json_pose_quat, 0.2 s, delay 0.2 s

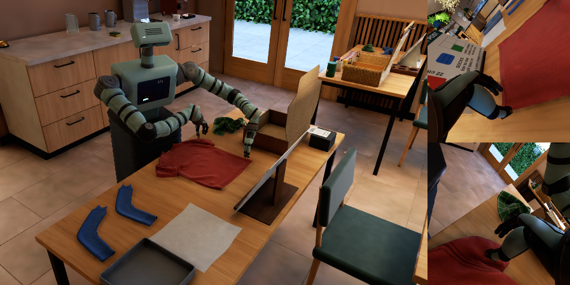R 272 198 52, -1 0 -100, -31 95 0, 37, tips 13 15 105, 18 64 105, 4 64 105. L 562 272 47, 0 0 -100, -68 74 0, 36, tips 13 -15 104, 18 -63 105, 3 -64 105. Base. Camera 1613 -800 968, -67 55 -50, 62 79 2
{"right": {"position": [0.272, 0.198, 0.052], "rotation": [0.003, 0.155, -0.988, 0.000], "gripper": 0.037, "thumb": [0.013, 0.015, 0.105], "index": [0.018, 0.064, 0.105], "middle": [0.004, 0.064, 0.105]}, "left": {"position": [0.562, 0.272, 0.047], "rotation": [0.001, 0.363, -0.932, 0.001], "gripper": 0.036, "thumb": [0.013, -0.015, 0.104], "index": [0.018, -0.063, 0.105], "middle": [0.003, -0.064, 0.105]}, "base": [0.000, 0.000, 0.000]}

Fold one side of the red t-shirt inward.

{"right": {"position": [0.265, 0.205, 0.020], "rotation": [0.003, 0.155, -0.988, -0.002], "thumb": [0.013, 0.014, 0.105], "index": [0.018, 0.063, 0.105], "middle": [0.004, 0.065, 0.105]}, "left": {"position": [0.563, 0.273, 0.018], "index": [0.018, -0.063, 0.106]}}
